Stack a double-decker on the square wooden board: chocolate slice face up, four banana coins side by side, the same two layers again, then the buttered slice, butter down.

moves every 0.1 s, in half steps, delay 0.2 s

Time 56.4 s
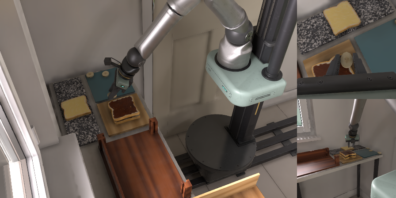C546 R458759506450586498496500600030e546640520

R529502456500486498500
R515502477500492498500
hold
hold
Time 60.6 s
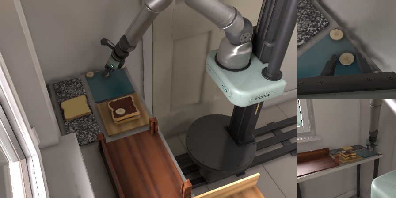C546 R444775561447584514525500597047e525650538

hold
R500500500500500500490
hold
hold
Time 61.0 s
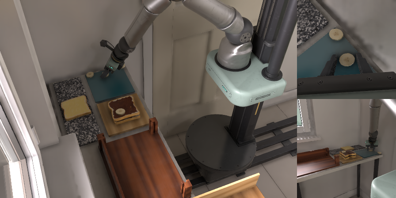C546 R444776561447584514526500597047e523652538

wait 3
R500496500
R500492500
R500478498500498500500
R501464492500496500500
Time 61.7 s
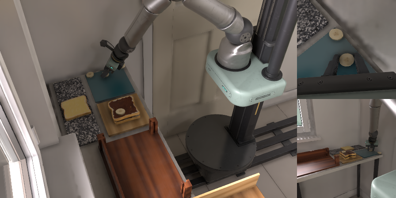C546 R444776561447584514526500597038e523652538

R508446475500494500500
R513436457500490500500
R520444437500486500500
R525460420500482500500
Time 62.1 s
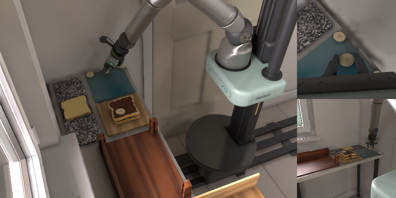C546 R444768559447584513523500597038e528646540

R528478408500480500500
R528492408500478500500
R528500406500478500500
R528504404500480500500
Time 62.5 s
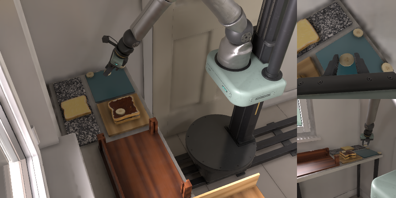C546 R450758542445584506510500599038e538639536

R530504404500480500500
R530504406500480498500
R528502412500480498500
R525502418500480500500
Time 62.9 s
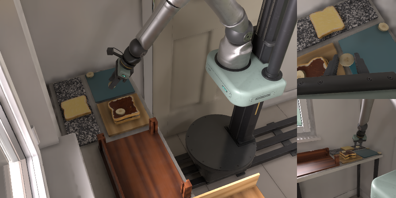C546 R456759524445584498496500600038e544638527

R520502437500486500500
R513502457500492500500
R507502480
R502500494498498500500
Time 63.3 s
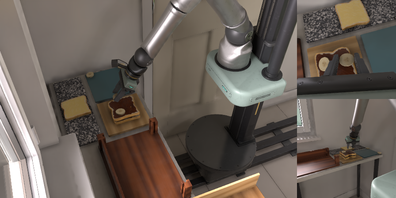C546 R462759504447584490481499598038e547638522

R500500500
hold
hold
hold
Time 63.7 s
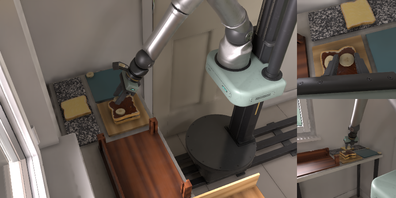C546 R463760502447584488479500598038e548638521

hold
R500502500
R496512500
R492522499
R492526499
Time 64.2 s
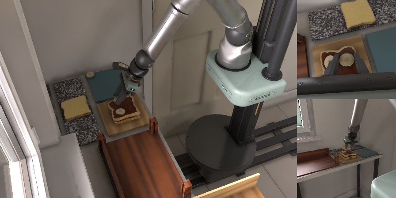C546 R463760502447584488479500598038e547638521

R492522499
R496514498
R498506498500500500507
hold
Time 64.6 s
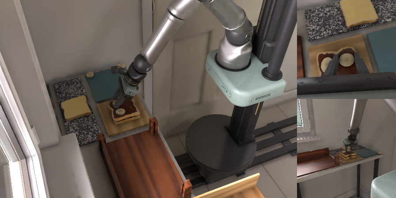C546 R461765501447584488479500598038e544642519

hold
hold
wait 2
R497484508500504500500
R491468517500510500500
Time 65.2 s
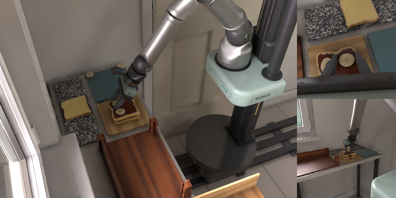C546 R461765501447584488479500598045e544642518

R480460535500518500500
R469464554500526500500
R462478567500532498500
R458492571500534498503
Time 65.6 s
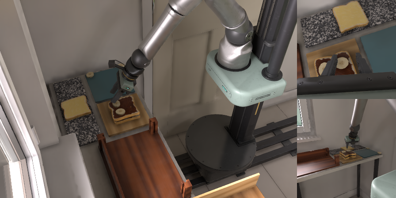C546 R459760505446584492486500599045e546640521

R459500573500534498500
R459500573500532500500
R459500573500532500500e472518506
R461502573500534498500e468520508
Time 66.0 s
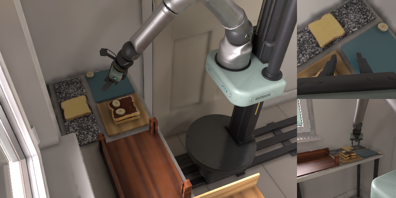C546 R449757522447585507514500599048e543641522

R461504573500534498500e466526504
R458508571500532500500e464530502
R459516573500532500500e458536505
R461526573500532500500e454544507
